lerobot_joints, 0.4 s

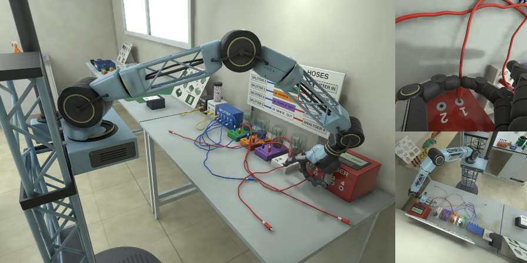R joints 30 67 -4 63 26 65 -139, 797 -341 44, 2 39 -92, -7 92 39, 0, tips 0 -14 158, 30 94 176, 0 8 161, -30 95 176. Torso joints 609. Base. Camera -23 -839 659, 46 78 -43, 86 -51 0
{"j1.pos": 29.7, "j2.pos": 66.6, "j3.pos": -3.5, "j4.pos": 62.9, "j5.pos": 25.9, "j6.pos": 64.6, "j7.pos": -139.2, "grip.pos": 0, "thumb_x.pos": 0.0, "thumb_y.pos": -13.6, "thumb_z.pos": 158.4, "index_x.pos": 30.3, "index_y.pos": 94.5, "index_z.pos": 175.9, "middle_x.pos": 0.0, "middle_y.pos": 8.0, "middle_z.pos": 161.0, "ring_x.pos": -30.3, "ring_y.pos": 95.0, "ring_z.pos": 175.9, "t1.pos": 608.9, "forward.pos": 0.0, "left.pos": 0.0, "turn_left.pos": 0.0}

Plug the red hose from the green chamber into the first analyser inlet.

{"j1.pos": 29.4, "j2.pos": 67.4, "j3.pos": -3.4, "j4.pos": 61.7, "j5.pos": 25.9, "j6.pos": 64.7, "j7.pos": -138.7, "grip.pos": 0, "thumb_x.pos": 0.0, "thumb_y.pos": -1.6, "thumb_z.pos": 151.2, "index_x.pos": 30.3, "index_y.pos": 95.3, "index_z.pos": 175.9, "middle_x.pos": 0.0, "middle_y.pos": -11.9, "middle_z.pos": 147.8, "ring_x.pos": -30.3, "ring_y.pos": 94.6, "ring_z.pos": 176.1, "t1.pos": 608.9, "forward.pos": 0.1, "left.pos": 0.0, "turn_left.pos": 0.0}
